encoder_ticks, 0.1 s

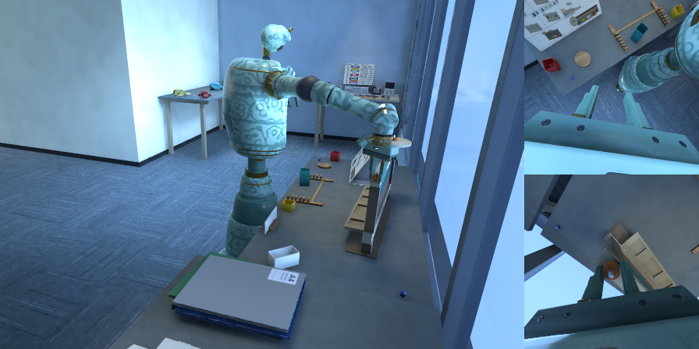R joints 29 97 -50 53 137 -88 140, 239 -767 312, 0 0 -100, -37 93 0, 28. L joints 62 96 -60 127 138 -82 -31, 321 334 381, 7 -47 -88, -98 -17 2, 45. Torso joints 406. Base. Camera -452 -1783 744, 25 90 -35, 97 -26 2
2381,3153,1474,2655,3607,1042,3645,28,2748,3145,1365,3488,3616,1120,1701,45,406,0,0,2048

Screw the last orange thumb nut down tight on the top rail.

2354,3157,1491,2654,3616,1049,3883,0,2748,3146,1365,3489,3616,1121,1701,45,406,0,0,2048
